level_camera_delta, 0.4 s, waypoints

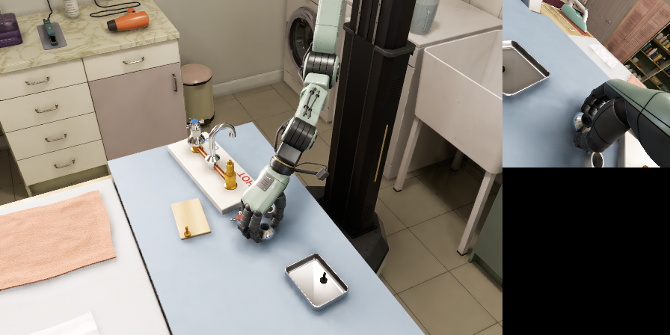R 34 937 860, 0 100 0, -77 0 -64, 49, tips 20 22 148, 31 90 150, 8 90 149, -13 48 80. Base. Camera 957, 0 65 76, 100 0 0

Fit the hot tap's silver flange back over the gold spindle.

R500500500500500500495t500501500i500496500m500494500r500500500 B500500500
